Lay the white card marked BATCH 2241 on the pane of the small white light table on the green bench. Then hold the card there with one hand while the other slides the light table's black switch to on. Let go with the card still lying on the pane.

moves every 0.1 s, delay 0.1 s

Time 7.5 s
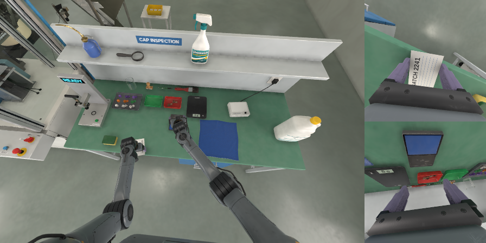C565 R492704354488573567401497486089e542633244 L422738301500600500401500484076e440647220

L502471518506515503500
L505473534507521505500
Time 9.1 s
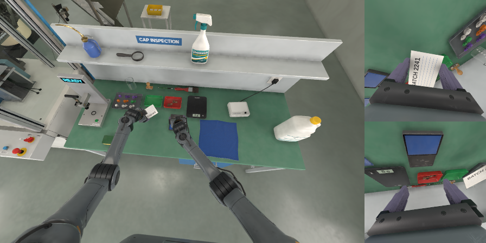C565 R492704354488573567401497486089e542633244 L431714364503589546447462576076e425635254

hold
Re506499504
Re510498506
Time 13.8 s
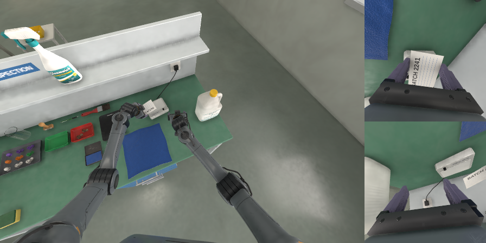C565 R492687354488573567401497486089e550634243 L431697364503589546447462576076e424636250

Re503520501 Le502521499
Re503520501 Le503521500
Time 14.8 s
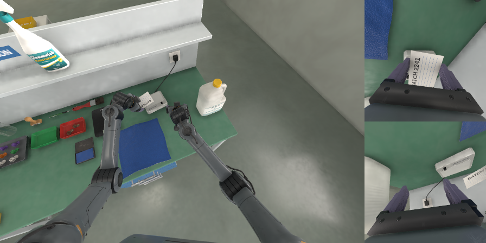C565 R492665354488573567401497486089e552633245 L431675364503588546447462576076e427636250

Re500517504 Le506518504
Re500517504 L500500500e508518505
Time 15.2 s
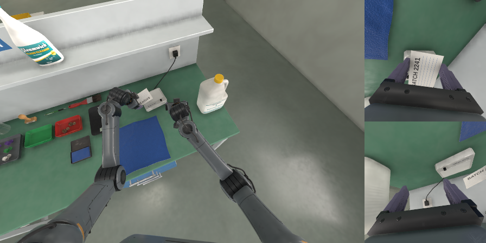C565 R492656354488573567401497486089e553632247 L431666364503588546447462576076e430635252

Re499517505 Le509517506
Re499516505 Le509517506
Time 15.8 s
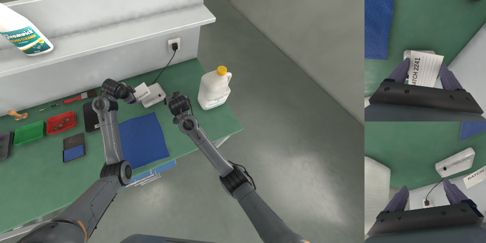C565 R492642354488573567401497486089e552630250 L431652364503588547447462576076e436633256

Re498515506 Le509515508
Re498515507 Le508514508
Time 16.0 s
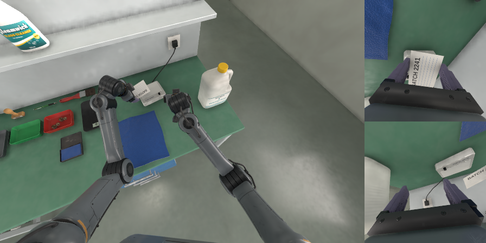C565 R492638354488573567401497486089e552629251 L431648364503588546447462576076e438632258

Re498515507 Le508514508
Re498513506 Le507513508
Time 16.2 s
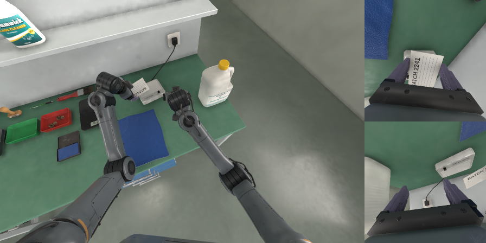C565 R492633354488573567401497486089e551628253 L431643364503588546447462576076e440631260

Re498511505 Le506511507
Re498509504 L500501500e505509505
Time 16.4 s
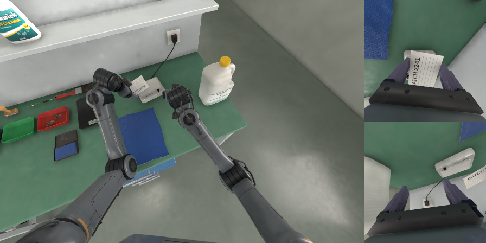C565 R492629354488573567401497486089e551627254 L431639364503588546447462576076e442630262

R500501500e498508504 Le504508505
Re499508504 Le503507505
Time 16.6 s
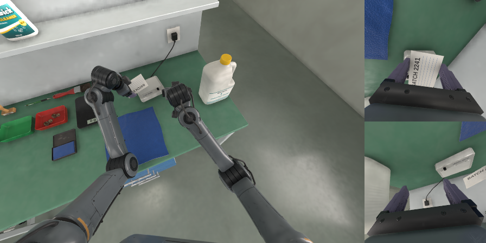C565 R492626354488573567401497486089e550626255 L431637364503588546447462576076e443629263

Re499507503 Le503506504
Re499506503 Le502505503
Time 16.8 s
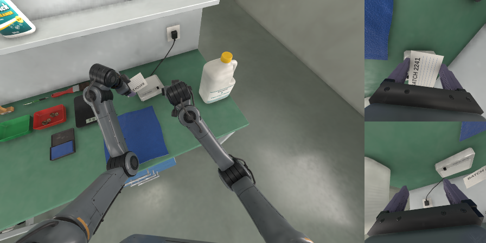C565 R492624354488573567401497486089e550626256 L431634364503589546447462576076e444628264

hold
R500501500e499504502 Le502504502
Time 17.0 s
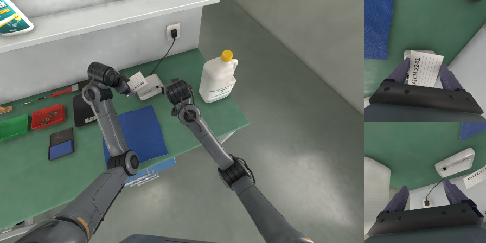C565 R492623354488573567401497486089e550625256 L431632364503588546447462576076e444628265

Re499504502 L500501500
hold
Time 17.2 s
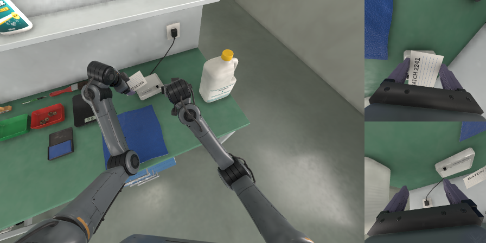C565 R492622354488573567401497486089e550625257 L431631364503589546447462576076e445627265

hold
hold
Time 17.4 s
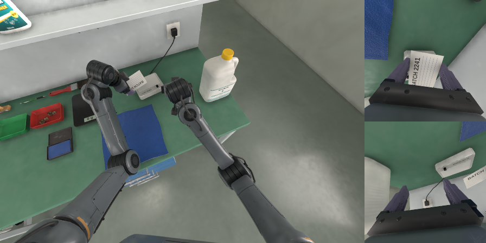C565 R492621354488573567401497486089e550625257 L431631364503589546447462576076e445627266

hold
R495505506502498500500 L503506504496500500500
R490509513503495501500 L506512509492500501500
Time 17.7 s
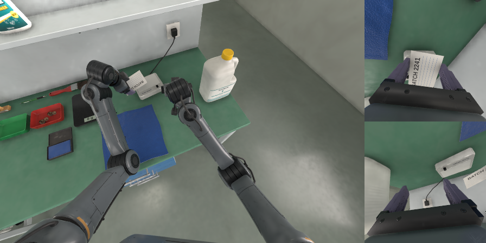C565 R492621354488573567401497486089e550625257 L431631364503589546447462576076e445627265

R485513520505493502500 L509515515489501501500
R481517524507491502500 L511518518486501501500
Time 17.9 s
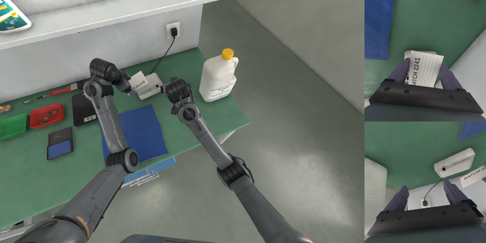C566 R490623356486572568402497483089e548625256 L432634366503591541447467578076e443626268

R479519526507490502500 L513518519484500502500
R479519527507489502500 L513516520484500502500
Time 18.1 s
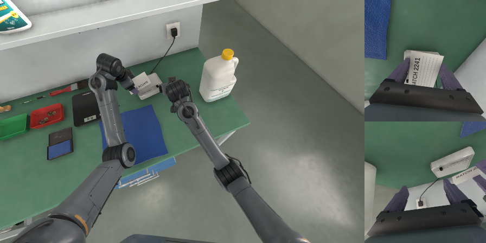C565 R486627362480568570403496476089e545626255 L435638370502595531448475582076e441621273

R479517526508489502500 L513511520485501501500
R481516523507491502500 L513507518486501501500
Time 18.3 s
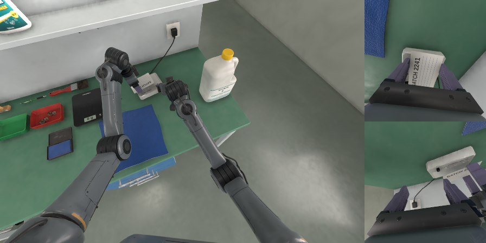C565 R481631368473564572405496468089e541625255 L438642374501598518449485584076e438613280

R486513518505493502500e500492510 L510505514489501501500
R490509512504495501500e503493509 L506504508492500501500
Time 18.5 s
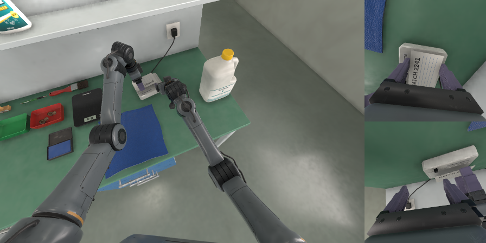C565 R477635373467560573408497461089e539623257 L441643378500600507449494586076e437601287

R496505506502497501500e502496504 L502502503
hold
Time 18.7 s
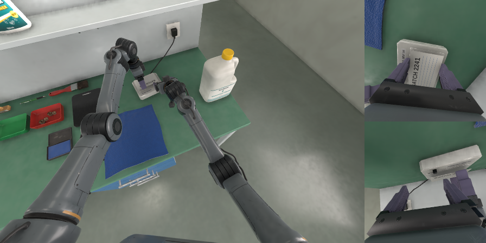C565 R475636376464558573409498458089e540621259 L442644380499600500450499586076e437592291

hold
hold
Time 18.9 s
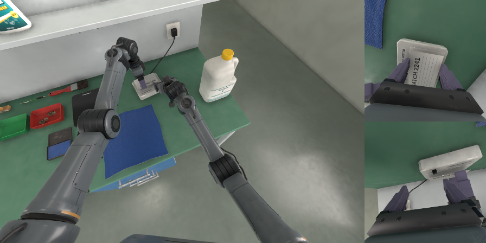C565 R474637376463557573410497456089e540621259 L442644381499600500449500586076e437590292

hold
hold
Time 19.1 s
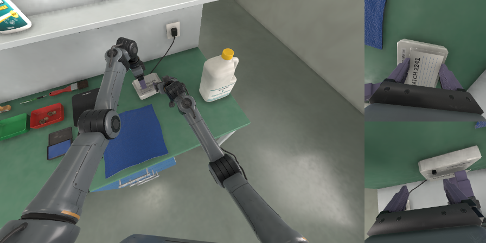C565 R474637376463557573410497456089e540621259 L442644380499600500449500586076e437591292

L501500500
hold
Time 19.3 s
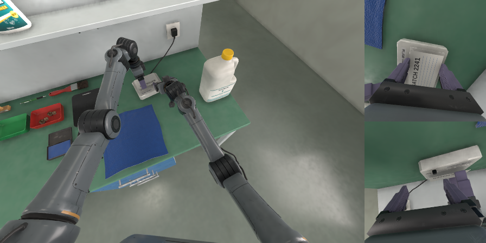C565 R474637376463557573410497457089e540621259 L442644381499600500449500586076e437591292

hold
hold
R497506505 L500505501
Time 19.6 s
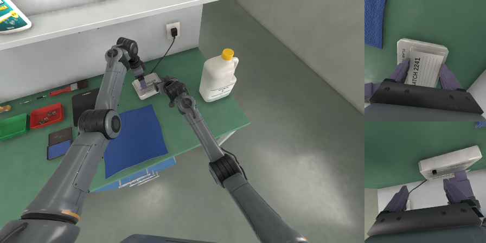C565 R474637376463557573410497457089e540621259 L442644381499600500449500586076e437591292

R495511510 L500510501
R494512511e498489510 L500510501
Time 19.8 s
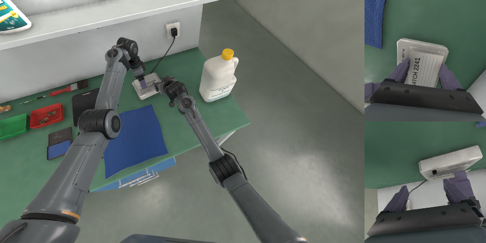C565 R474638377463557573410497457089e540620260 L442645381499600500450500586076e437590292

R496511509e502489511 L500507500
R498510507
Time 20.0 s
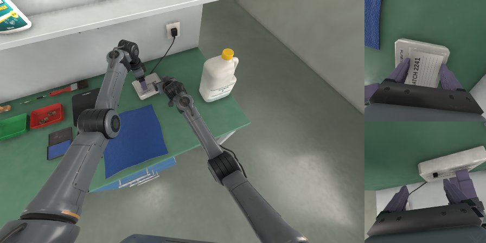C565 R472640380463557573410497456089e539617262 L442647381499600500450500586076e437590292

R498508506 L500503500
R498505503
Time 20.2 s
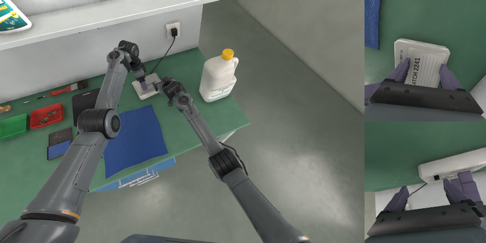C565 R472643382463557573410497457089e539615264 L442648381499600500449500586076e437590292

hold
hold
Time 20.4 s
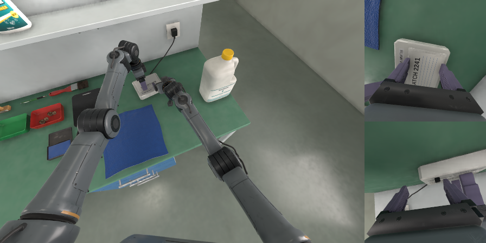C565 R471644382463557573410497457089e538614264 L442648381499600500450500586076e437590292

hold
R500500500
hold
R503500502
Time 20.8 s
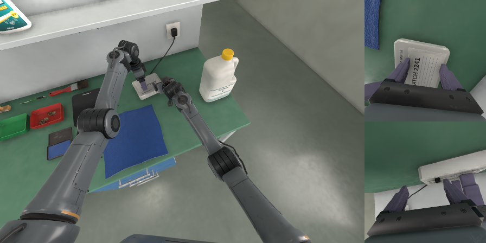C565 R471644382463557573410497457089e538614264 L442648381499600500450500586076e437590292

R506500504
R507500504
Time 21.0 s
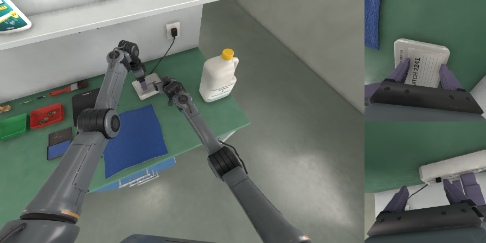C565 R472644383463557573410497457089e538614265 L442648381499600500450500586076e437590292

R507500504
R508500504
